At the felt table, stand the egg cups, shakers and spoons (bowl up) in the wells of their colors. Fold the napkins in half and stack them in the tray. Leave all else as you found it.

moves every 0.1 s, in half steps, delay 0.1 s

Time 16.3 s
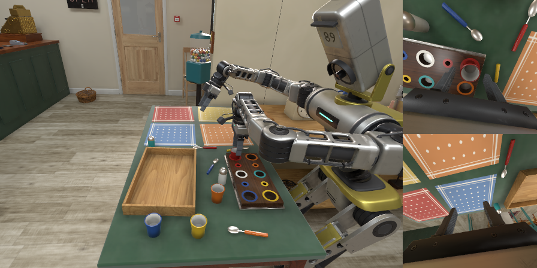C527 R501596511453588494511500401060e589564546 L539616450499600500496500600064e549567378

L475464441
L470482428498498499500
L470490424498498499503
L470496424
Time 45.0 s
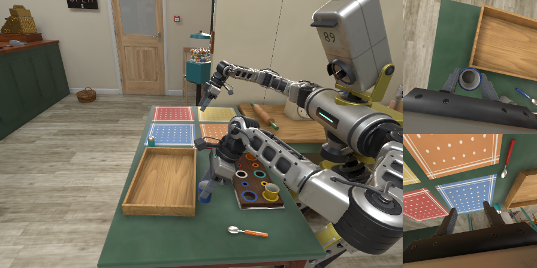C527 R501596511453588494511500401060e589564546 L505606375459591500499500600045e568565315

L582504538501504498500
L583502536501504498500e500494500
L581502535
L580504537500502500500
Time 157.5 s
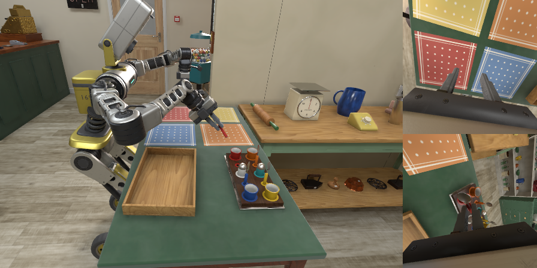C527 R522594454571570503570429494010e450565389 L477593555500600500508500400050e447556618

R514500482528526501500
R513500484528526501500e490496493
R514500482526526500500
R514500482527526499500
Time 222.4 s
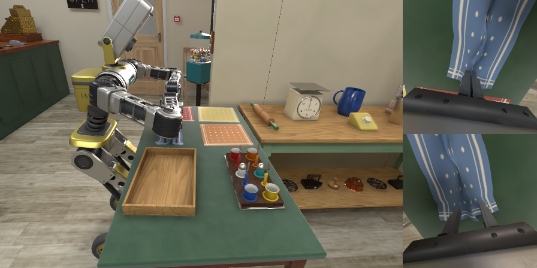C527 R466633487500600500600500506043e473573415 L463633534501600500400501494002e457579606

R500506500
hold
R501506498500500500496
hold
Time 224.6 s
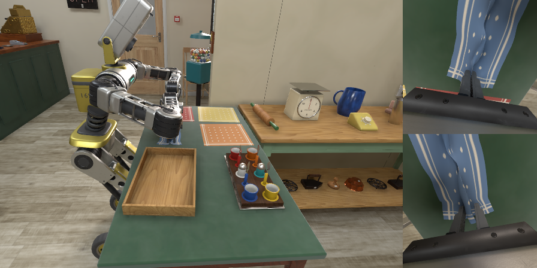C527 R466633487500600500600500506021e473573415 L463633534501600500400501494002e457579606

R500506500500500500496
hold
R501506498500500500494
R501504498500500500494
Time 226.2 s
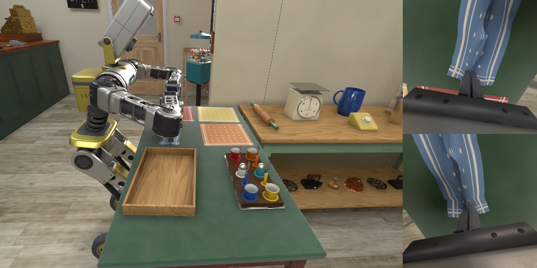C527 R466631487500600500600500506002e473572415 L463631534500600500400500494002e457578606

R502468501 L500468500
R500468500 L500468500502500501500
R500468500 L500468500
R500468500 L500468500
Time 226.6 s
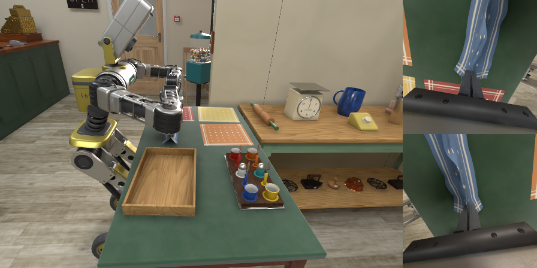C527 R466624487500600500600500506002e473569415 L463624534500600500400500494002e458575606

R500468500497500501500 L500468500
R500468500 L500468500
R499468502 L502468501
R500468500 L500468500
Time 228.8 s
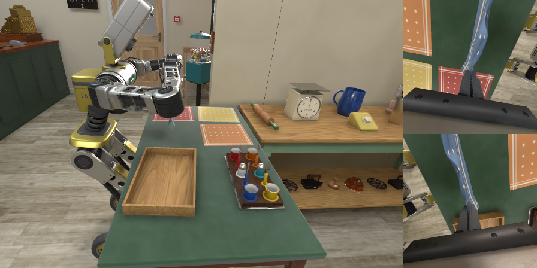C527 R466600487500600499600500506002e474556417 L463600534500600500400500493002e460558605

B500500495
B500500494
B500500492
B500500491
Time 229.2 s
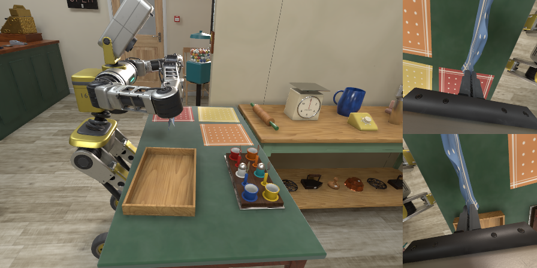C527 R466600486500600499600500504002e473556416 L463600533500600500400500495002e461558604

B500500489
B500500488
B500500486
B500500485
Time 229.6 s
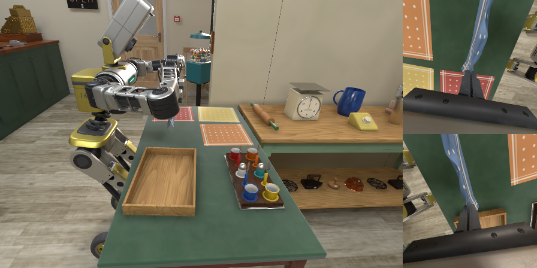C527 R465600484500600499600500501002e470556413 L464600531500600500400500498002e464558602

B500500484
B500500484
B500500483
B500500482
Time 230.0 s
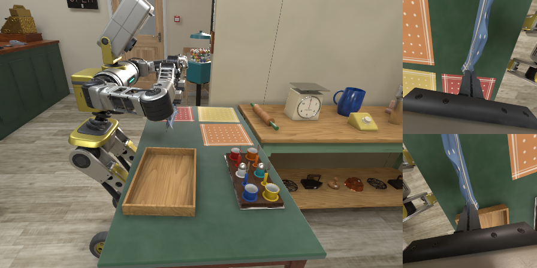C527 R464600480500600499600500497002e466556409 L465600528500600500400500503002e468558598

B500500482
B500500483
B500500483
B500500483
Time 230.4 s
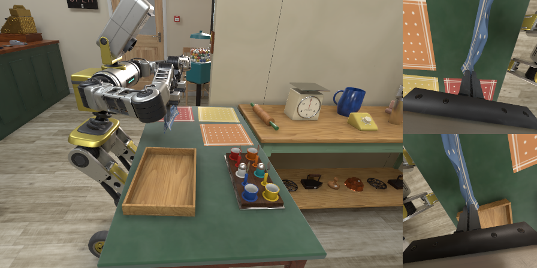C527 R463600476500600499600500491002e461556406 L466600524500600500400500508002e473558594

B500500483
B500500484
B500500485
B500500486
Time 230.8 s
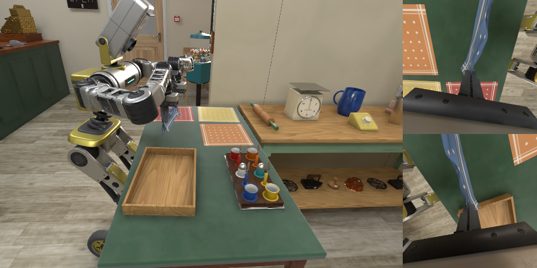C527 R461600473500600499599500486002e455556402 L467600520500600500401500513002e478558590

B500500488
B500500489
B500500490
B500500492
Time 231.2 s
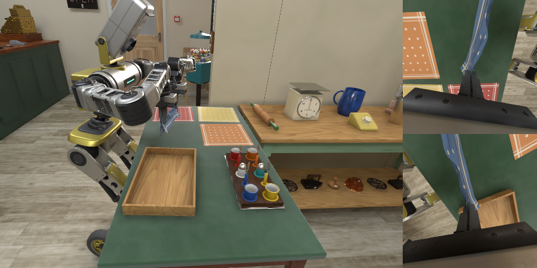C527 R460600470500600499598500483002e451556400 L468600517500600500401500517002e481558587

B500500494
B500500495
hold
B500500499
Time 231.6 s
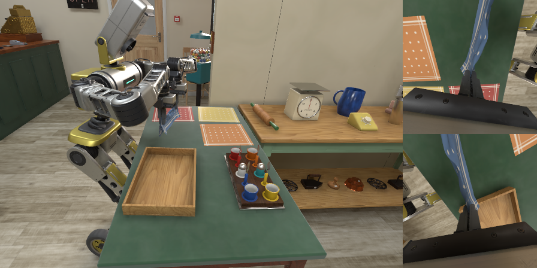C527 R459600469500600499598500481002e449556399 L468600515500600500402500519002e482558585

hold
hold
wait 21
B496500491
B489500476
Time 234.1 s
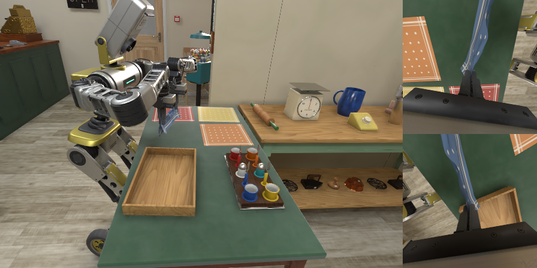C527 R459600469500600499598500480002e449556399 L468600515500600500402500519002e483558585

B480501458
B474501445
R498500499 L498500499 B471502437
B471502437
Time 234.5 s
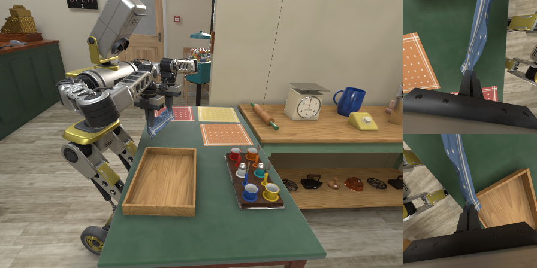C527 R445600462500600499595500467002e430556394 L460600507500600500405500532002e484558576

L501500498 B474501444
B480501456
L502500501 B488501472
R502500501
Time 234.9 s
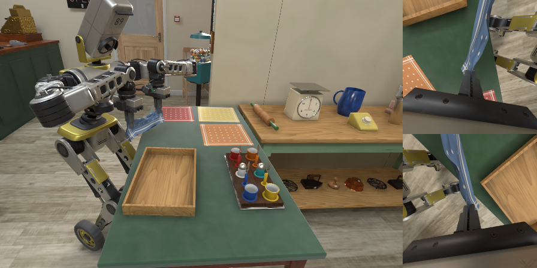C527 R427600457500600499588500453002e400556392 L449600499500600500411500546002e483558562

hold
R502500501
hold
hold
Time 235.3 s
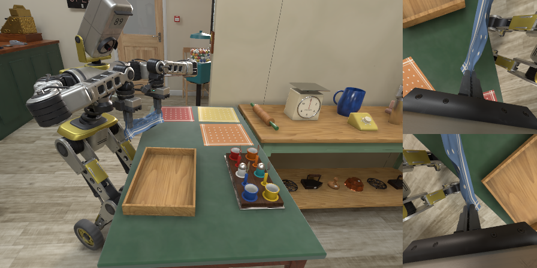C527 R427600457499600499588500453002e397556393 L449600499500600500412500547002e483558561

hold
hold
hold
hold
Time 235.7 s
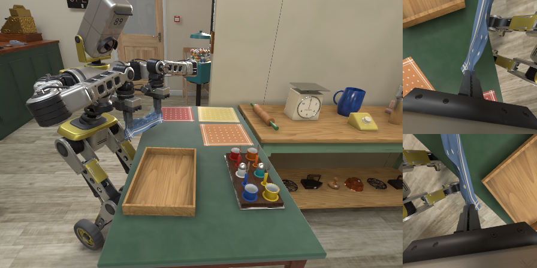C527 R427600457500600499588500453002e397556393 L449600499500600500412500547002e483558561

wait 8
R507500494500498500500 L504500495500498500500
R515500487499496497500 L509500489499496497500
R526500474499494497500 L515500480499494497500
R536498463498490495500 L521498472497490497500
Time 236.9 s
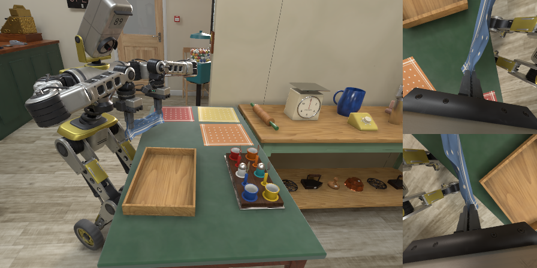C527 R429600455501600499589499455002e396556392 L450600497501600500411501545002e483558560

R549498452498486495500 L529498463496488494500
R555498448499484493500 L534498458497486492500
R559500445497484492500 L535498454497484492500
R561498446497484492500 L535498454496484494500
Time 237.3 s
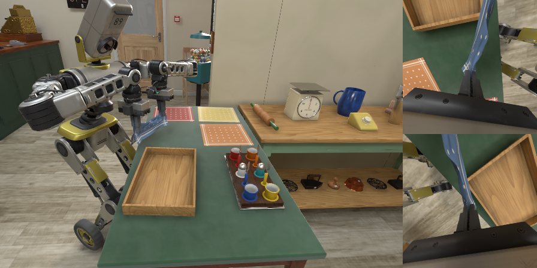C527 R440599444505600498593495464002e393557390 L457599489505600498407506536002e483557555

R561498446497484492500 L535498454497484492500
R559498445498484490500 L535498454497484492500
R557500444498484490500 L532500451497484492500
R555500443498486490500 L530500450497486492500
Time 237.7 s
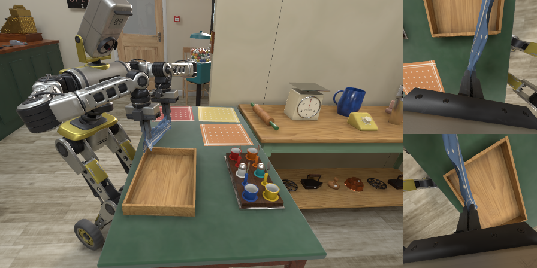C527 R452599433510599497596489476002e392559390 L464599479511599497404511524002e483556548

R552502440498486490500 L528502445498486488500
R545504437497486488500 L524504440498486488500
R542506433497488486500 L522506435497488486500
R538508432498488484500 L521508433496488485500
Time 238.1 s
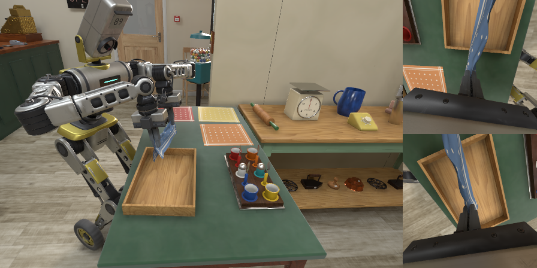C527 R463600419518598497597482486002e391560389 L470600466518598498403518514002e481555538

R537508429498488484500 L519508432496488485500e477490438
R537508429498488484500 L519508432498490484500e472488438
R537508431498490484500e488506493 L519508432498490484500
R535510434498490484500e491504496 L518512434497490486500
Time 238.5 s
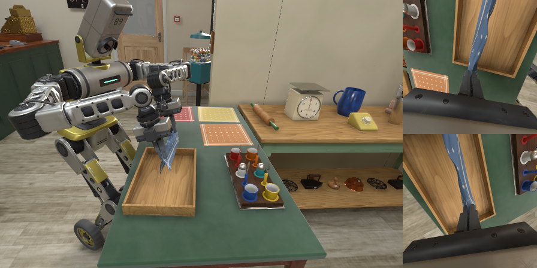C527 R471601404529596499595471495002e387563387 L474602452529596499405529506002e476554524

R532516446497492486500 L516516444497492486500
R526524459499494487500 L514522458500494485500
R520530474500496485500 L511530474500496485500
R513534486500498485500 L510536487499498487500
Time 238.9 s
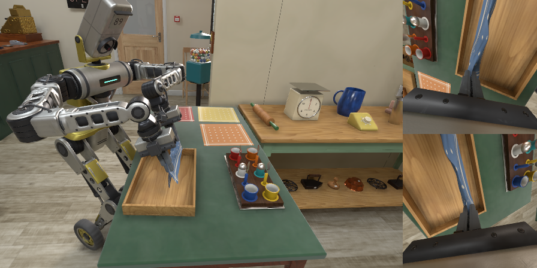C527 R478606394539592500592461500002e386565387 L478605441539592501408539500002e470554513

R508540497499498487500 L509542495499498487500
R506540501501500487500 L506542501498500488500
R502538501500500489500 L500536500500500491500
R497530501500500491500 L496530500501500492500
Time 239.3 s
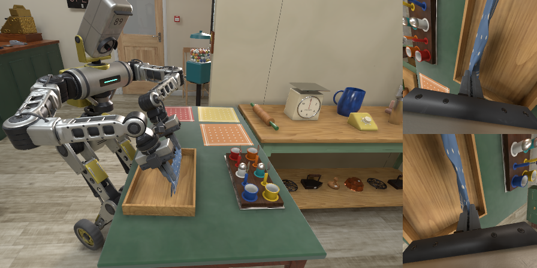C527 R480614392548588500588452500002e382570386 L479614440548588500412548499002e468558510

R491526500501500494500 L491526500501500494500
R487522501 L487522501500500496500
R485518500499500497500 L485518500
R483516499499500497500 L483518499499500497500
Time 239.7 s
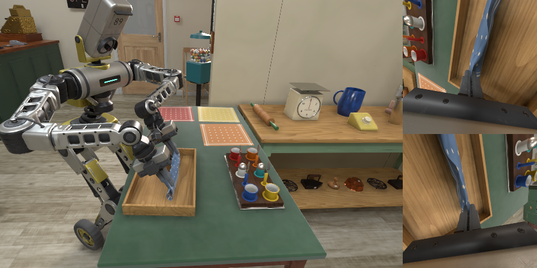C527 R478619393551586500586449501002e378573385 L477619440551586500414551499002e467561509

R483518499502500496500 L483518499500500496500
R485518500 L483518499
R482518501501500498500 L485516500501500498500
R484516502499500497500 L484516502501500498500
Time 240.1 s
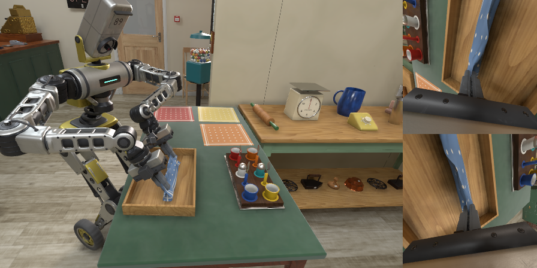C527 R474623393553585501585447500002e374574384 L473623440553585500415553499002e466564508

R485516500 L487516501
R487514499501498498500 L487514499499500497500
R492510499 L491510500
R496504500 L494506499501500498500
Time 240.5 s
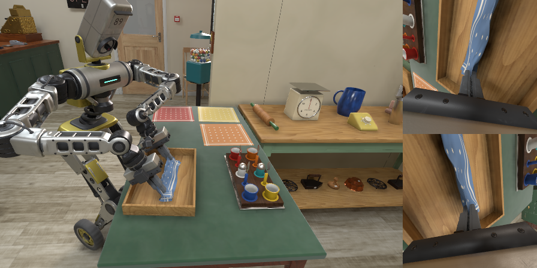C527 R471626392554584501584446501002e370575384 L471626440554584500416554499002e465565506

hold
R500502500 L500500500
hold
R500500500498500499500
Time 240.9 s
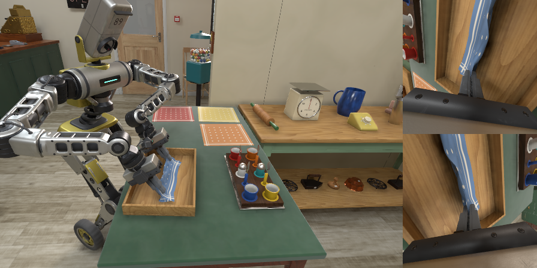C527 R471627392554584501584446501002e369575384 L470627440555584501416555499002e465566506

hold
hold
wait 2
R498498499500500500510 L498498499500500500510
R496498500500502500517 L496496500500500500517
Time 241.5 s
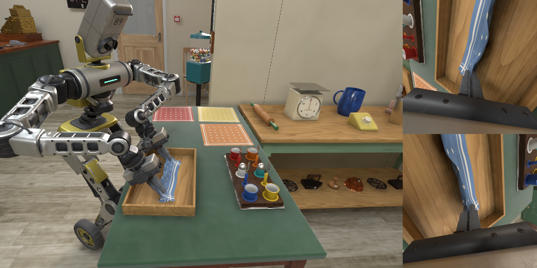C527 R470627392554584500584446501002e369575384 L470627440555584501416555499002e465566506

R491494500 L491494500e497488497
R487492499500500500514 L487492501500500500514
R481490498 L480490500
R476492500502500501507 L476492500500500500507
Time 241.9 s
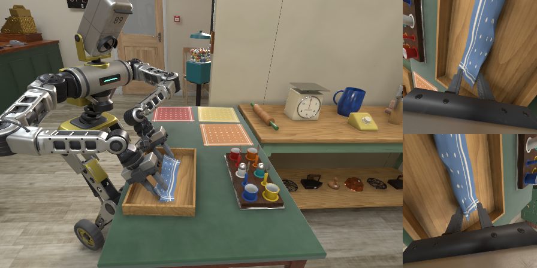C527 R469625392554584500584446501033e368573383 L469625440555584501416555499033e464564505

R471488501 L472488499
R470486500500500500504 L468486499500500500504
R470484500 L468482499499500502500
R471480501501500503500 L472478499500500504500
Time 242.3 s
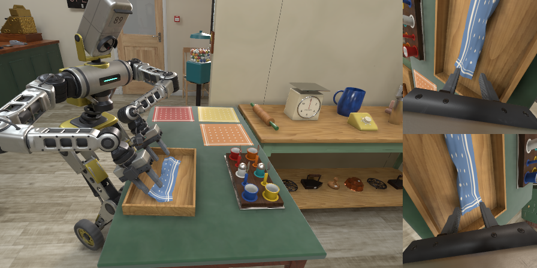C527 R463623392554584500584446500044e362572383 L463623440555584500416555499044e463563504

R476472500500500504500 L474472500500500504500
R477464499499500506504 L476466500499500506504
R478458499500500509500 L478458501500500509500
R480452500502500512506 L481452498500500511506
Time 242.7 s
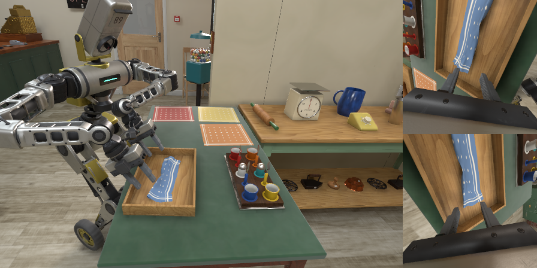C527 R457617392552585500585448500048e357569382 L457617440552586500414552499048e462561503

R482446501501500513500 L483446499499500513500
R483442499500500515505 L485444500501500513505e498460504
R487446501499500513500 L487446501501500513500e496448505
R487454499500500511500 L487452501500500511500e497454507
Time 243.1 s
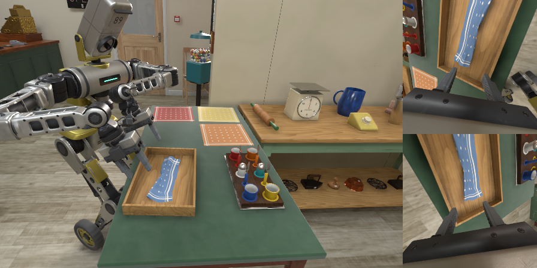C527 R453606392544590501590456500059e358566382 L453606440544590500410544499059e462555504

R491466500500500509500 L491466500500500509500e498468506
R496480500499500506500 L496482500
L498494499
hold
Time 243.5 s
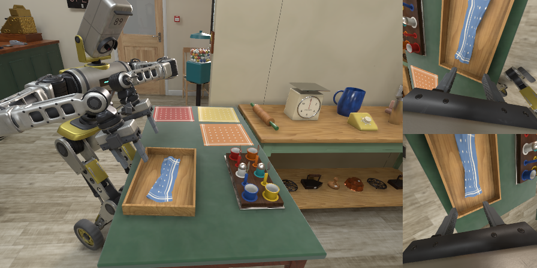C527 R451598392538593500593462500059e361564382 L451598440538593500407538499059e462548505

hold
L500500500499500502500
hold
hold
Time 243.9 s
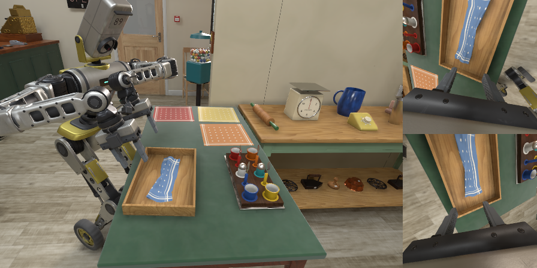C527 R451598392538593500593462500059e361564382 L451598440538593500407538499059e462548505

hold
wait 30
R508508501500500504500 L512508498500500504500
R518518503502500512500 L522518499500500511494
R529530504500498520500 L536530498500500520500
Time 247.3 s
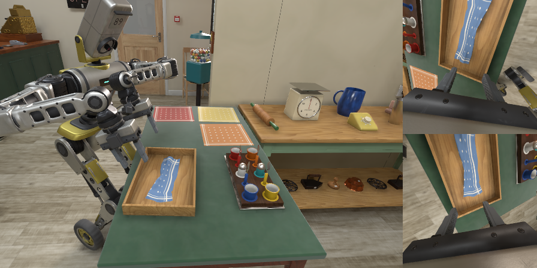C527 R452599392537593500593463500059e362564382 L451598440536593500407536499059e462548505

R534536506499498523497 L542538499499500523496
R539540506500500526500e579496515 L546542498500500526500
R539542506500500526500 L547542497500500526496
R536544507499500523500 L545544496500500524500
